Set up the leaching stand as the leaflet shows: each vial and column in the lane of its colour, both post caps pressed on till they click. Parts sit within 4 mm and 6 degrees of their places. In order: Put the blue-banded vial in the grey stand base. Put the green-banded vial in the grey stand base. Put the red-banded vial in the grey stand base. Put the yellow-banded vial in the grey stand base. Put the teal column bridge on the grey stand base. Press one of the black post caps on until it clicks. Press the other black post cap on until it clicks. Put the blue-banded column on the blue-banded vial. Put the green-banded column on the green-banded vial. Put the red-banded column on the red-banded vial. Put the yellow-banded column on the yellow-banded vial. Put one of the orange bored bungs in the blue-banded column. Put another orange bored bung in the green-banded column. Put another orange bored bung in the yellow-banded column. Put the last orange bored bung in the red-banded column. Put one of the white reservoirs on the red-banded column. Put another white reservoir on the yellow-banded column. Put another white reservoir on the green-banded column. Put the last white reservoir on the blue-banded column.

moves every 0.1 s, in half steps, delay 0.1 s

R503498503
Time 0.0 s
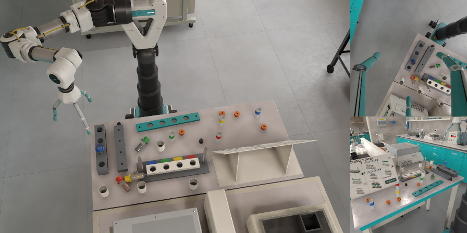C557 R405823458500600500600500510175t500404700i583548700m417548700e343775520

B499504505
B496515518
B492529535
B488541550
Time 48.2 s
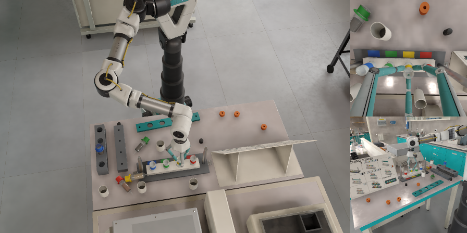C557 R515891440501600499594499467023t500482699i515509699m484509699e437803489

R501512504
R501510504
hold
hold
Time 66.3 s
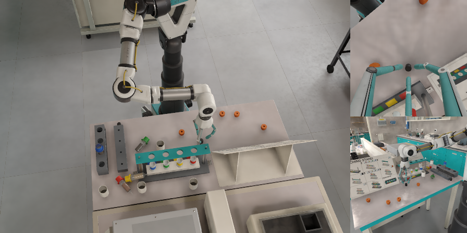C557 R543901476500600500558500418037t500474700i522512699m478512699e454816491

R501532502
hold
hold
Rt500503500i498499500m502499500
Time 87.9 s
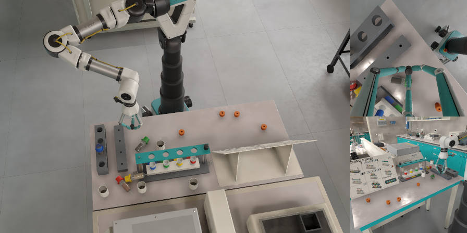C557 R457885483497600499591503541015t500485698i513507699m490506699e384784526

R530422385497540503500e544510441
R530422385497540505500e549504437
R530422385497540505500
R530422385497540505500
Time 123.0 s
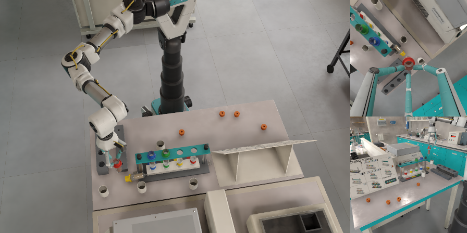C557 R446837418500600501412500452023t500481699i517510700m487507698e409784500

R625454538506464500500
R632472540506462500500e552490468
R635482540504462499500e552484468
R636488541504462499500e555478469
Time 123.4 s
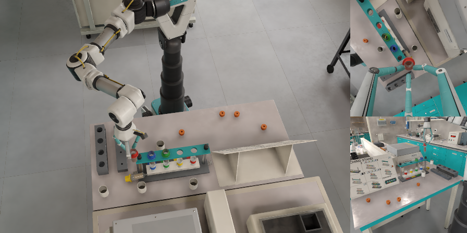C557 R466830424500600503424502436022t500481699i516510699m488507698e417781494

R636490541504462499500e556472470
R636488541506462498500e565474468
R635490540506462498500
R636488541506462498500
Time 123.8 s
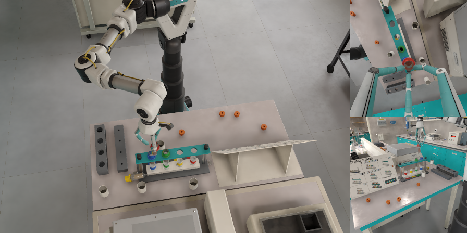C557 R489829430499600506439504421022t500481699i516510699m488507698e428777489

R636490541504462499500
R636490541504460499500
R633494541504462499500
R622516538504464499500
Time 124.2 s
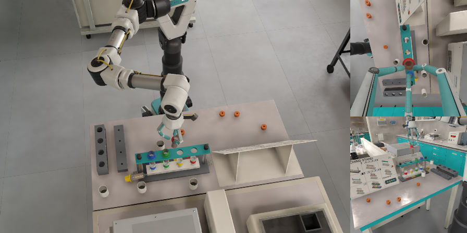C557 R511828437498600508459507409022t500481699i516510699m488507698e443777484

R605542533503470497500
R571566524502480499500
R537570513e511486498
R514552507e497474500
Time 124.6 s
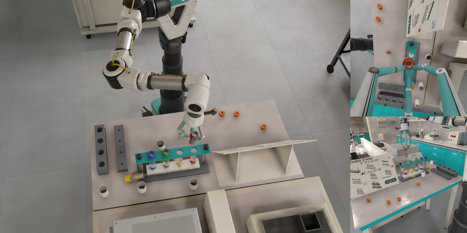C557 R527835441497599510473509404022t500481699i516510699m488507698e453779483

R501526504
hold
hold
hold
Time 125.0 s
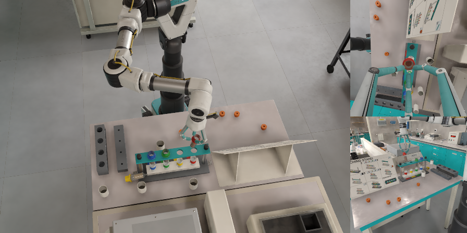C557 R528840441497599510474509404022t500481699i516510699m488507698e452776483

hold
hold
R500498503497500497500
R498500504495500494500
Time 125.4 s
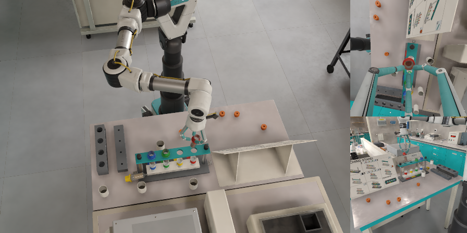C557 R528840441497599510474509404022t500481699i516510699m488507698e451776483

R494502505491500489500
R490502506488500486500
R490506506488500486500
R491508505490500488500
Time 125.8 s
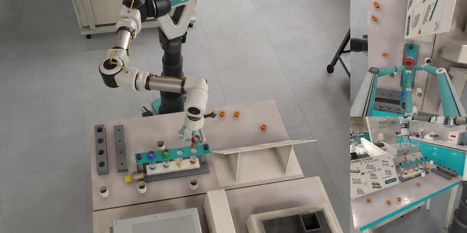C557 R527841441503600505475505403022t500481699i516510699m488507698e444778484

R497510505
R498512504496500495500
R501512504
R500512503
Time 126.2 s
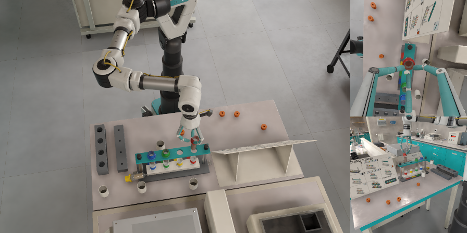C557 R526843441507600501475503403022t500481699i516510699m488507698e440779485

R501512504
R501512504
R501512504
R500512503
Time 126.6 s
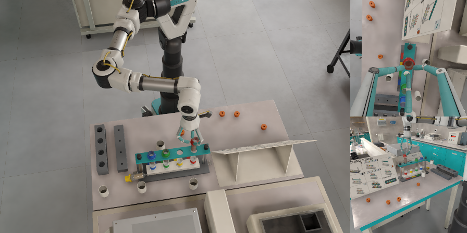C557 R526846441508600501475503403022t500481699i516510699m488507698e440781485

R500512503
R500512503
R503512503
R503512503
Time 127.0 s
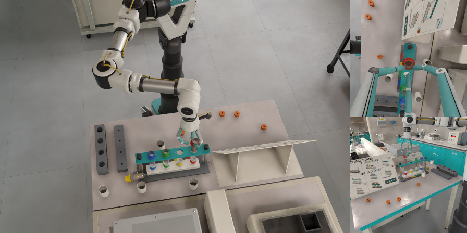C557 R526848441508600501475503403022t500481699i516510699m488507698e440782485

R503512503
R501512504
R501512504
R501512504
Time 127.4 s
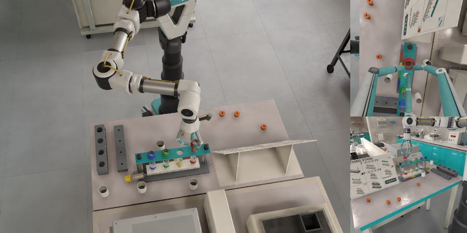C557 R526851441508600501475503403022t500481699i516510699m488507698e440783485

R500512503
R500512503
R500512503
R500512503
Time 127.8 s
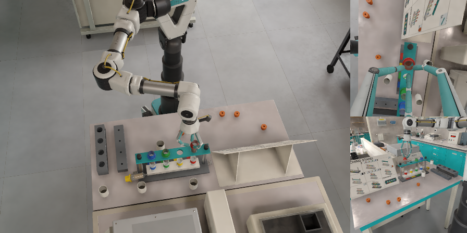C557 R526853441508600501475503403022t500481699i516510699m488507698e440784485

R503512503
R503512503
R503512503
R501512504
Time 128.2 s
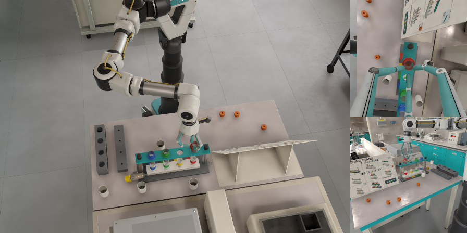C557 R526856441508600501475503403022t500481699i516510699m488507698e440785485

R501512504
R501512504
R500512503
R500512503
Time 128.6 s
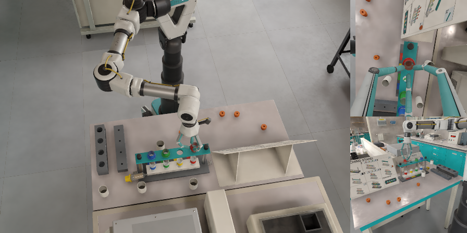C557 R526858441508600501475503403022t500481699i516510699m488507698e440786485

R500512503
R501512502
R503512503
R503512503
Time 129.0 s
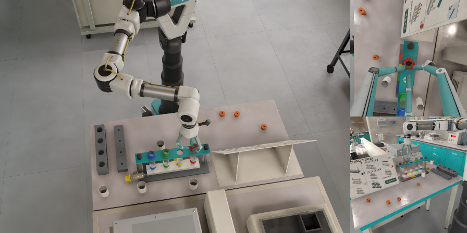C557 R526861441508600501475503403022t500481699i516510699m488507698e440788485

R501512504
R500512503
R500512503e500500500
hold
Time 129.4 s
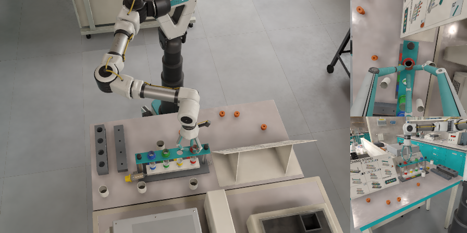C557 R526863441508600501475503403022t500481699i516510699m488507698e440788486

hold
hold
hold
hold
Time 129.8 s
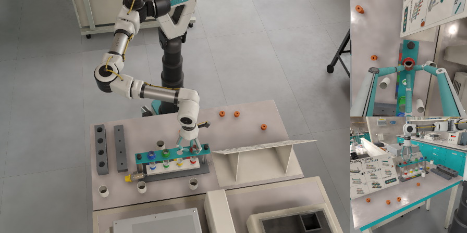C557 R526864441508600501475503403021t500481699i516510699m488507698e440788486

Ri499498499
Rt500498501i502500500m496502501
Rt500493501i506503501m491505501
Rt500491501i508504501m489507501
Rt500493500i507503500
hold
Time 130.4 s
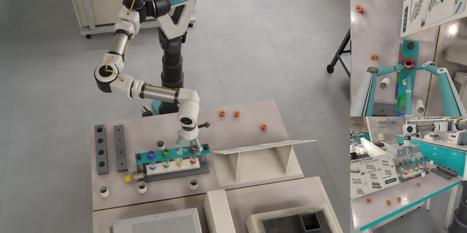C557 R526864441508600501475503403039t500474700i522513700m478513700e440788486

hold
Rm499500500
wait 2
R501476504
R497452503t500498500i502501500m498501500
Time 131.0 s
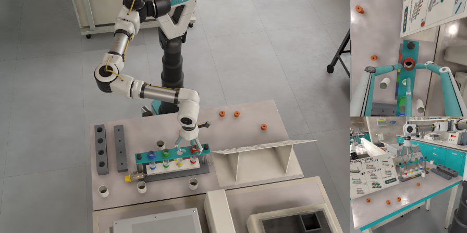C557 R526864441508600501475503403044t500472700i524514699m475514700e440788486

R478430495501500502500
R449424486503502503500t500498500
R418442475505504503500
R393466468507504505500
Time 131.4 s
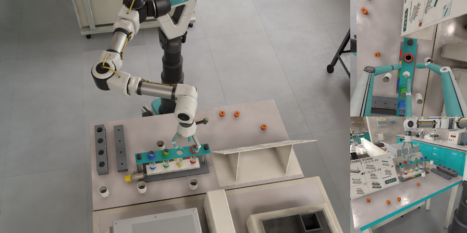C557 R520853439507600502474504404048t500470700i526515699m474515700e436783486

R378484462508504506500e443486520
R372492462508504506500e446490520
R372492462508504506500e449488520
R372494462508506506500
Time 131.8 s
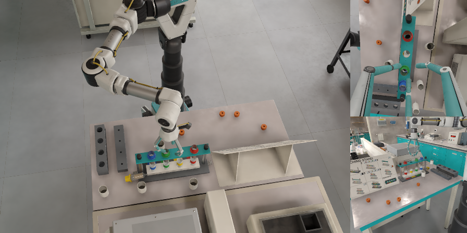C557 R499851433504600506472507404048t500469700i526515699m474515700e427781490

R371494460508506506500
R372494462508504506500
R372496462508504506500
R374500463508504506500e484494509
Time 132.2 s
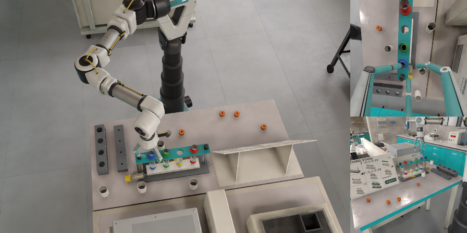C557 R477851426501599511469511406048t500469700i526515699m474515700e421781492

R375514465508506506500
R380534468507504508500
R398564477505504506500
R418588484504502505500
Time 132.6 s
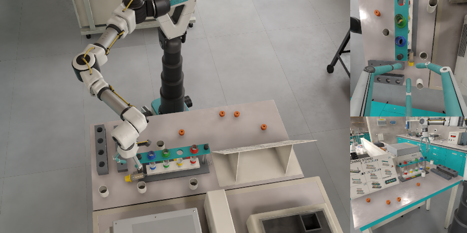C557 R457856420499599516466515407048t500469700i526515699m474515700e419782493

R446610496503502503500
R468622506
R486628512e513550500
R493626514e519546494
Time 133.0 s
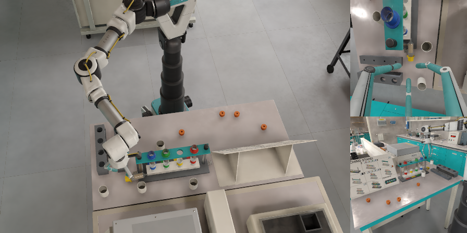C557 R450875420498598518465516408048t500469700i526515699m474515700e420789494

R498612513498500501500
R499590511
R501558510
R501528507
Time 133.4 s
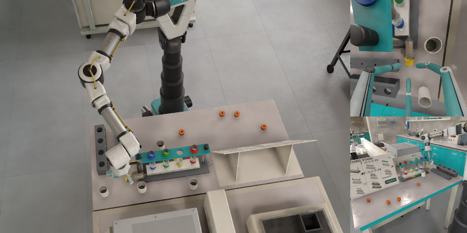C557 R449892421497598518465516408048t500469700i526515699m474515700e422795494

R501508504
hold
hold
hold
R501512507
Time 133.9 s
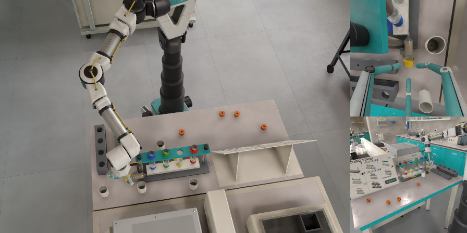C557 R449894421497598517465515408048t500469700i526515699m474515700e422795494

R499528508500502500500
R501540510
R499542508
R499540508498502501500
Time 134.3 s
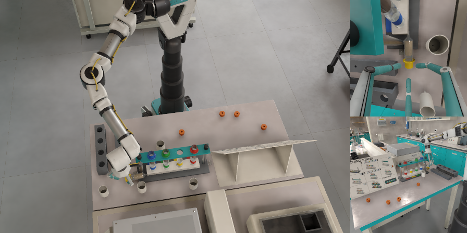C557 R449899422498598518464516408048t500469700i526515699m474515700e423798494

R499536508
R502524506
hold
R501502504
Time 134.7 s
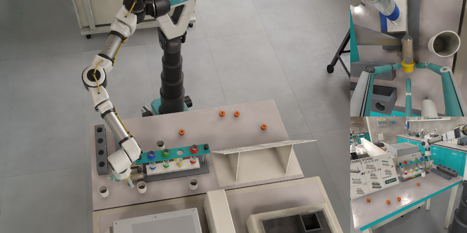C557 R449905423497598517463515408048t500469700i526515699m474515700e425801494

Rt500503500i498499500m503498500
Rt500509500i493496500m508496500
Rt500512500i490494500m511494500
Rt500501500i495497500m501500500
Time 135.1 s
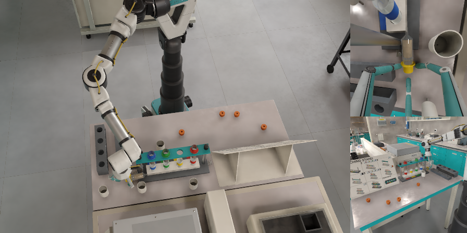C557 R449905423497598517463515408037t500476700i522513699m479512700e424801494

Rt500503499i497498499m504498499
hold
Rt500505499i497498499m505497499
hold
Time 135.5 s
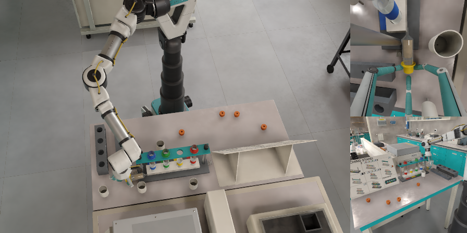C557 R449905423497598517463515408028t500479699i519511699m484510699e424801494

hold
Rt500502500
hold
hold
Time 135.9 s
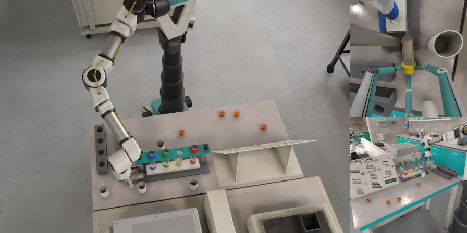C557 R449905423497598517463515408026t500479699i518511699m485509699e424801494

R501478502
R503458500
R503440500497500500500
R503432503496500498500
